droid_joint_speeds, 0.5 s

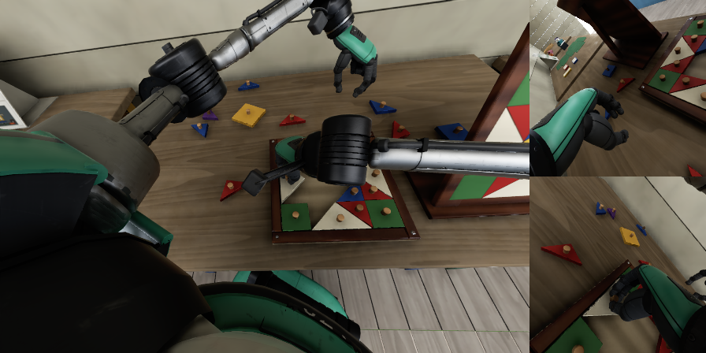R joints 102 18 -97 123 52 -66 65, 356 128 47, 0 0 -100, 65 76 0, 4, tips 15 35 124, 24 56 126, 6 53 125, -10 42 57, -22 41 52. L joints 92 23 -65 52 101 -80 -59, 649 87 93, 0 -1 -100, -9 100 -1, 29, tips 15 -25 125, 24 -69 126, 7 -69 125, -10 -41 66, -22 -39 60. Torso joints 173. Base. Head 30 48. Camera 158 39 401, 41 33 -85, 48 -87 -11

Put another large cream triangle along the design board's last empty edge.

[-0.02, -0.02, -0.02, -0.01, -0.04, 0.00, 0.01, 1.00, 0.003, 0.000, 0.000, 0.000, 0.000, 0.000, 0.000, 0.000, 0.000, 0.000, 0.000, 0.000, 0.000, 0.000, 0.000, 0.00, 0.00, 0.00, 0.00, 0.00, 0.00, 0.00, 0.69, 0.000, 0.000, 0.000, 0.000, 0.000, 0.000, 0.000, 0.000, 0.000, 0.000, 0.000, 0.000, 0.000, 0.000, 0.000, 0.000, 0.000, 0.000, 0.000, 0.00, 0.00]
